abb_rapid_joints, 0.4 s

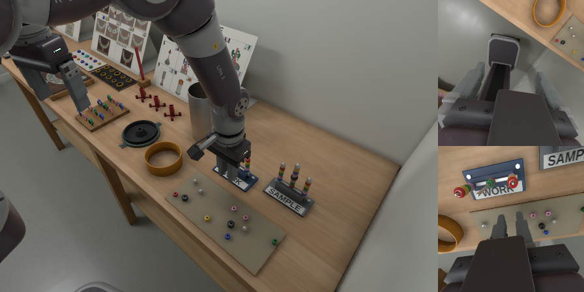R joints 26 50 29 76 0 24 -6, 449 -377 82, 1 0 -100, -34 -94 0, 21. L joints -40 24 7 110 0 39 40, 346 -52 293, 0 0 -100, 0 -100 0, 94. Torso joints 870. Base. Camera 50 -518 592, 66 27 -70, 37 -93 -1
T_ROB_R: MoveAbsJ [25.9,50.4,29.5,75.5,0.2,23.9,-6.4], vmax, fine, tool0;
T_ROB_R: g_MoveTo 20.5;
T_ROB_L: MoveAbsJ [-40.3,23.8,7.4,109.8,0.0,39.0,40.3], vmax, fine, tool0;
T_ROB_L: g_MoveTo 94.0;
Set_torso [869.7];
Set_base [0.0,0.0,0.0];

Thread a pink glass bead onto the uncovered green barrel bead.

T_ROB_R: MoveAbsJ [33.0,52.0,32.5,76.9,-0.1,18.3,-13.3], vmax, fine, tool0;
T_ROB_L: MoveAbsJ [-40.1,23.8,7.4,109.9,0.0,38.9,40.1], vmax, fine, tool0;
Set_base [-0.1,0.0,0.0];
